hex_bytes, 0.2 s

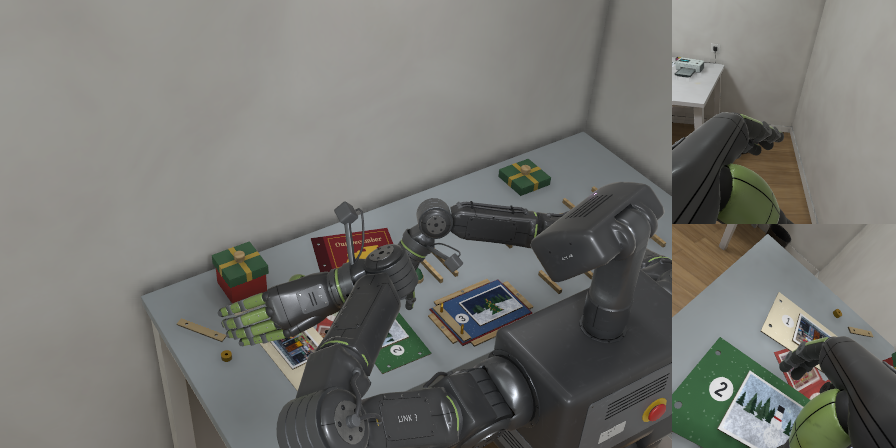R 99 1389 1376, 0 100 1, -88 0 -47, 82, tips 15 -1 124, 24 95 125, 6 96 125, -10 40 66, -21 39 60. L -124 1036 1051, -60 63 50, 73 17 67, 96, tips 15 12 123, 21 -106 124, 4 -106 125, -13 -107 122, -28 -104 102. Base. Camera 2250, 0 64 77, 100 0 0

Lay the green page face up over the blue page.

7F385482180A7FA8132608008008008008008008008008008008008008008008008018057FC800800800000800800800800800800800800800800800800800800800800800800
